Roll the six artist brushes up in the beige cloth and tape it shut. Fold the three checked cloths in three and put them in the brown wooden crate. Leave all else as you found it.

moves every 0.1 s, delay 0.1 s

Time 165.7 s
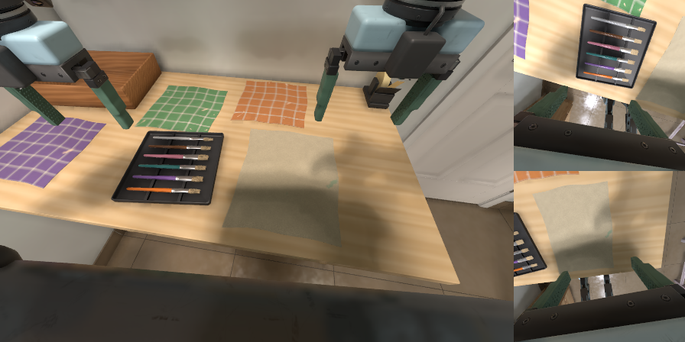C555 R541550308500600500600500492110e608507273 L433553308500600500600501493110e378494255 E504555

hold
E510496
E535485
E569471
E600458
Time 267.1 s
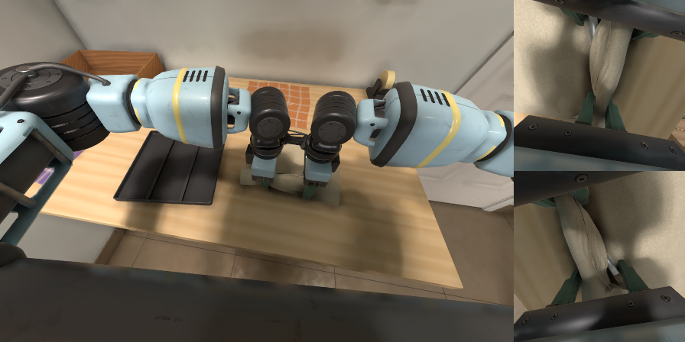C555 R535609313500600499518501598066e605547283 L506607315500600500481500402018e430543305 E505555

L500501500
hold
hold
L500500500
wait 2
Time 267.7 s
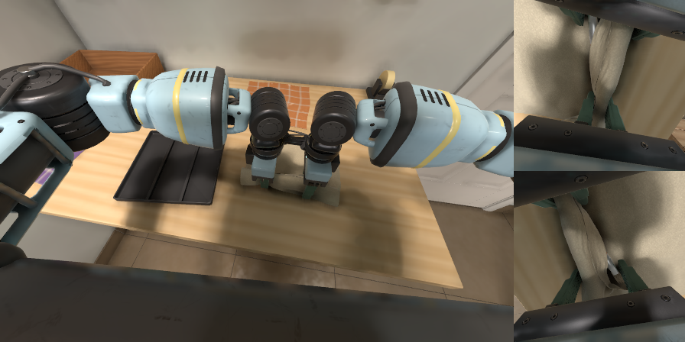C555 R535609313500600499518501598066e605547283 L506607315500600500481500402018e430543305 E505555

R500501499500500500497
R500501497
R500500497500500500497
R500500497500500500497
R500500497
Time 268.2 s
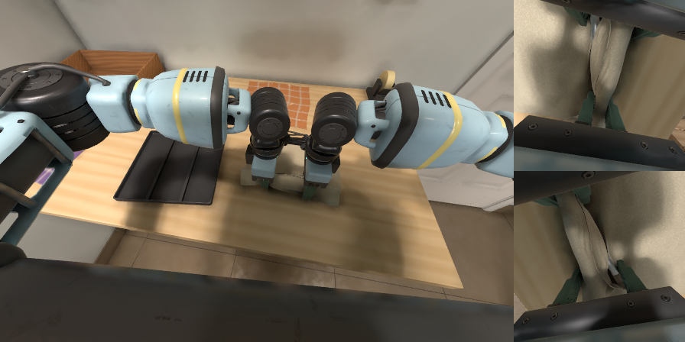C555 R535609312500600499518501598060e605547282 L506607315500600500481500402018e430543305 E505555

R500500497501500500497
R500499497
R499499497500501501497
hold
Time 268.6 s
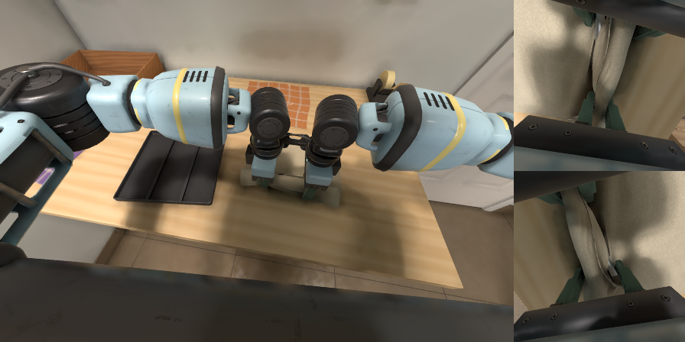C555 R534609310500600500518500598054e606547282 L506607314500600500481500402018e430543305 E505555

R500500499500500500497 L500500500500500500497
hold
R500500500500500500497
hold
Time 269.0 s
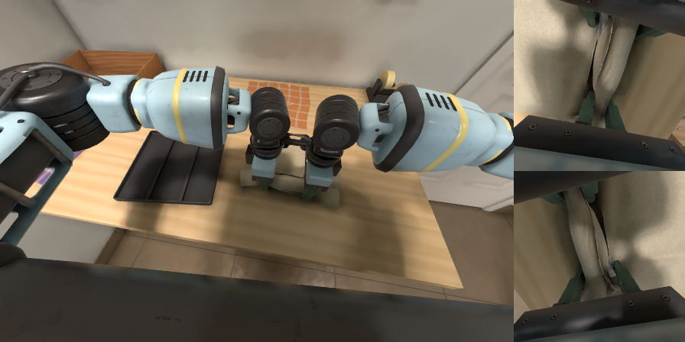C555 R534609310500600500519500598049e606547282 L506607314500600500481500402018e430543305 E505555

R500501499500500500497
hold
R500501500500500500497
hold
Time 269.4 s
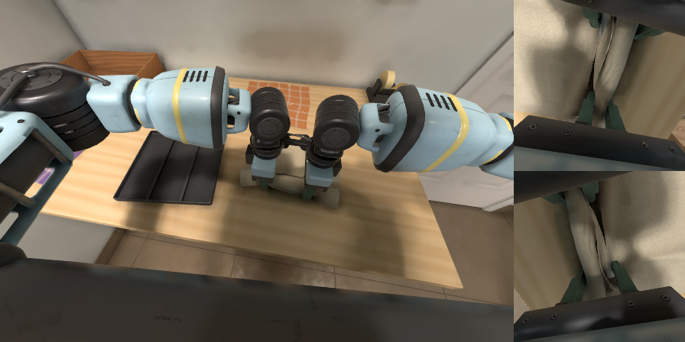C555 R534609310500600501519499598045e606547282 L506607314500600500481500402018e430543305 E505555

R500501500500500500497
hold
R500501500500500500497
hold
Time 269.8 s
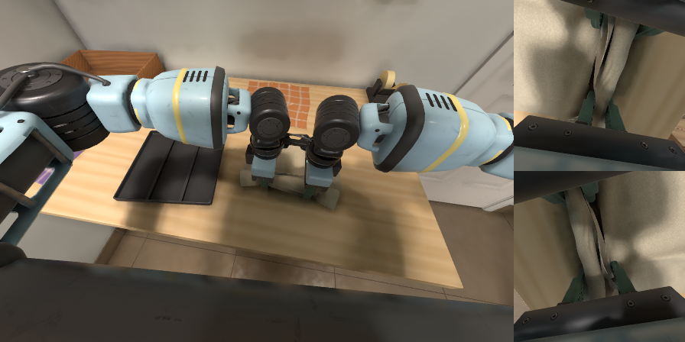C555 R534609310500600501519499598043e606547282 L506607314500600500481500402018e430543305 E505555

R500501500500500500497
hold
R500501500500500500497
hold
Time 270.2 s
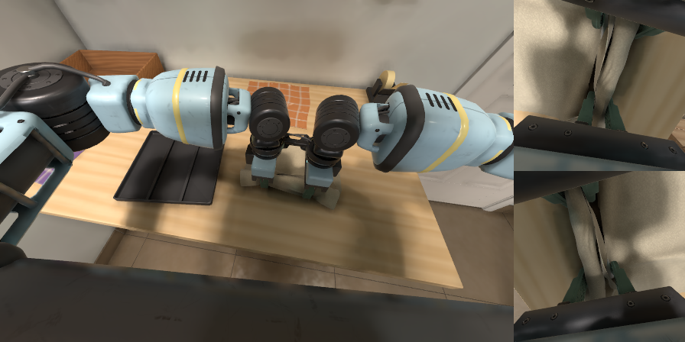C555 R534609310500600501519499598042e606547282 L506607314500600500481500402018e430543305 E505555

R500501500500500500497
R500501499
hold
R500501499500500500497
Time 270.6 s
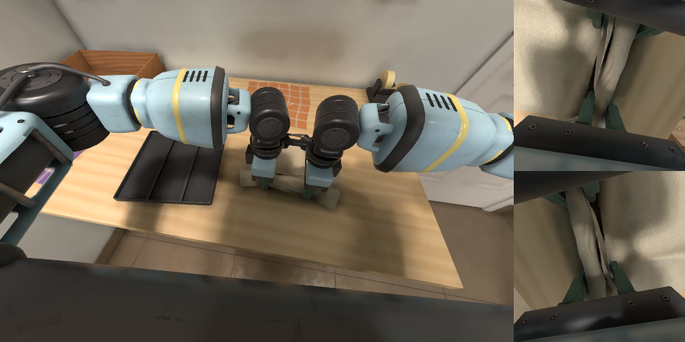C555 R534608310500600501519499598041e606547282 L506607314500600500481500402018e430543305 E505555

hold
R500501499499500500497
hold
R500501500500500500497
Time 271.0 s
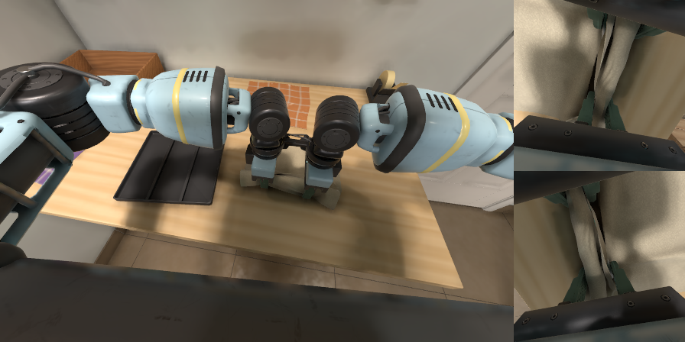C555 R534609309500600500519500598039e606547282 L506607314500600500481500402018e430543305 E505555

R500501500500500500497
R500501500500500500497 L500500500500500500497
R500501500500500500497
R500501500500500500497
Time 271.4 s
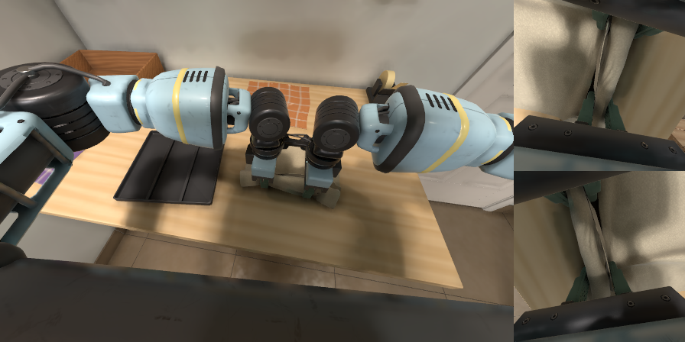C555 R534609309500600500519500598035e606547282 L506607315500600500481500402018e430543305 E505555

hold
R500501500500500500497
hold
R499500500499499500500
L501500500501500501500
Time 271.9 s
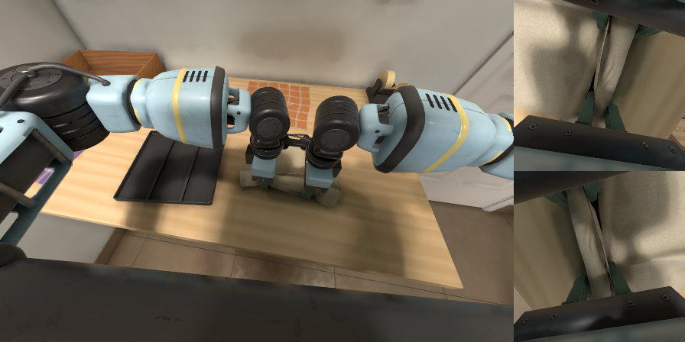C555 R534609309500600501519499598034e606547282 L506607314500600500482500402018e430543305 E505555

hold
R499499499 L501498499499500500500
R499496499499500501500 L500496499498500500500
R499495498495500502500 L500496498495501500500e502497500
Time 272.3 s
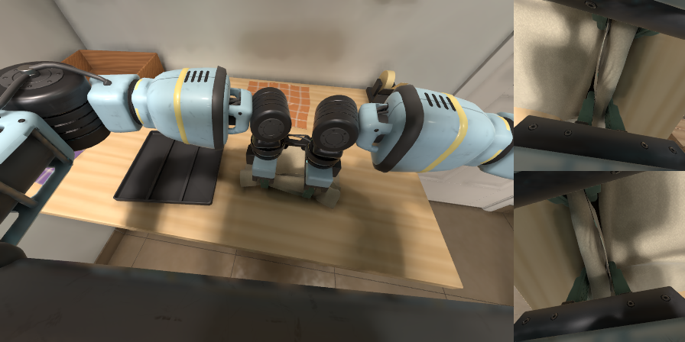C555 R534608309500600500519500598034e606547282 L506607314499600499482499402018e430542305 E505555

R499495496490500502500 L500497496491501501500
R498496495488499502500 L500497495488500502500
R498497495487499503500 L500497495487500503500
R498497494487500503500 L500497495487500502500
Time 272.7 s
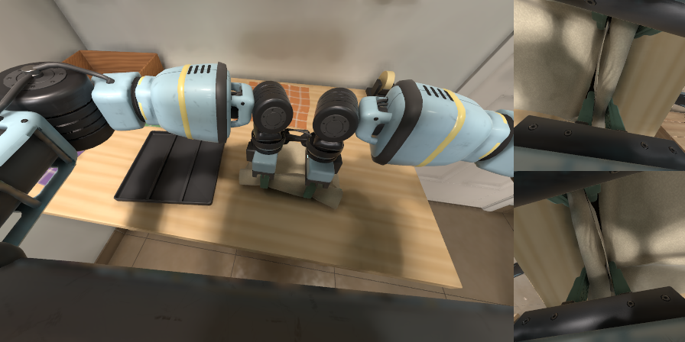C555 R534607308498599485518515597034e604548283 L506606313497599486482485403018e433544305 E505555

R499497494487500503500 L500497494487500502500
R498496495487499503500 L499497495487500502500
R498496495486499503500 L499497495486500502500
R498496495486500502500e494502503 L499497495486500502500
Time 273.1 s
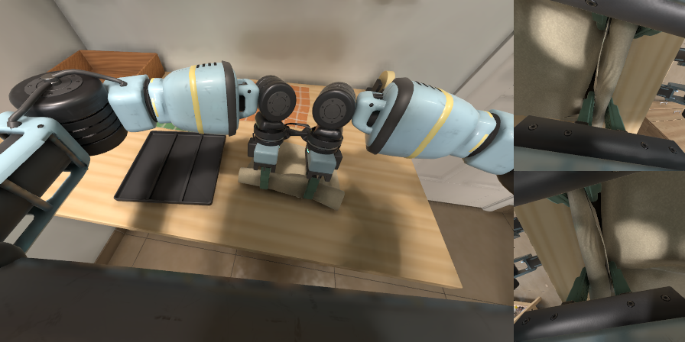C555 R533605305494594466517534592034e602551284 L506604311494594467482466408018e436547305 E505555

R499496495487500502500 L499497495487500503500
R499496495487500503500 L500497494487500503500
R499497494487500503500 L500497494487500502500
R498496495487500503500 L499497495487500502500e511505499
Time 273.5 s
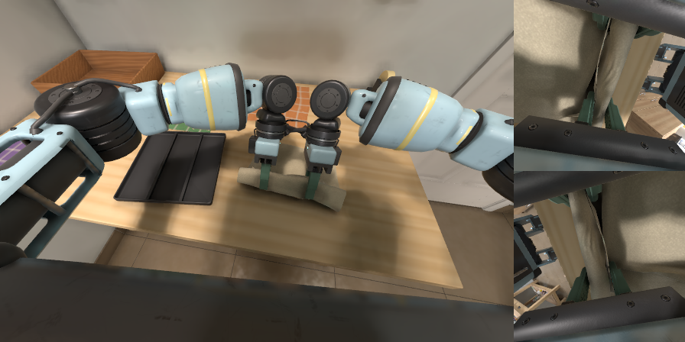C555 R533604303490585448516553583034e599552285 L505603308490585448484447416018e441550305 E505555

R498496495487500502500 L499497495488500502500
R499496495487499502500 L499497495488500502500
R499496495487499503500 L500497495487500503500e513506497
R499497495487500503500e492503503 L500497495487500503500e515501498
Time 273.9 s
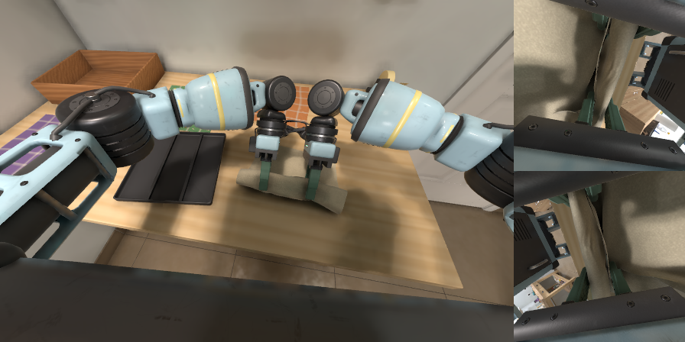C555 R533602301488575435514566573034e596555286 L505601306488575435486434426018e445552304 E505555

R499497495487500503500e492498504 L500497495487500502500e514502498
R498495495487500503500e491499504 L499496495487500502500e513505497
R498495495487500502500 L499497495487500502500e515500497
R499497497491500502500 L500498497491500502500e513494498
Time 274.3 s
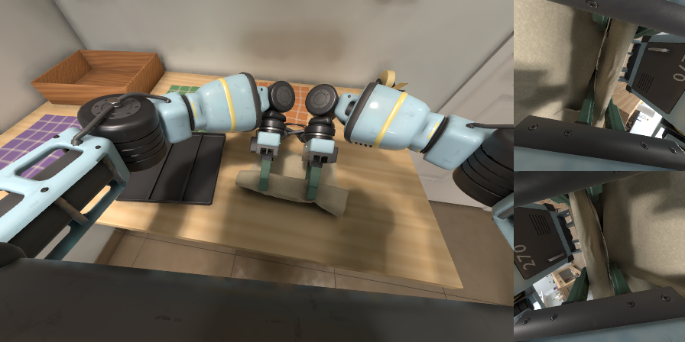C555 R532600299485558420511581557034e592556288 L504599304485558420489419443018e452553303 E505555

hold
hold
hold
R499500500500500500500
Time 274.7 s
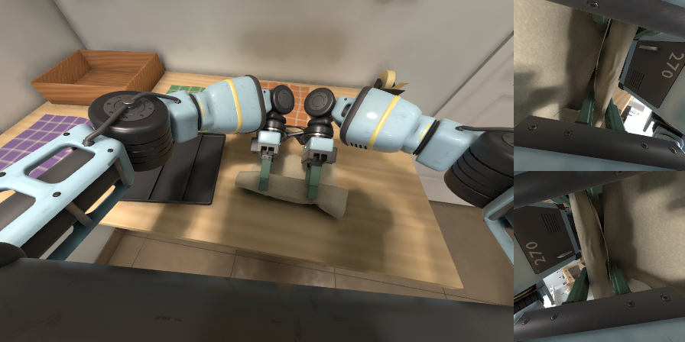C555 R532600298484553417510585552034e591557288 L504599303484553417490415448018e454552303 E505555

L500501500500500500522
L500501499
R500499500500500500497 L499501498500499500500
R501500500500500500497 L499501498
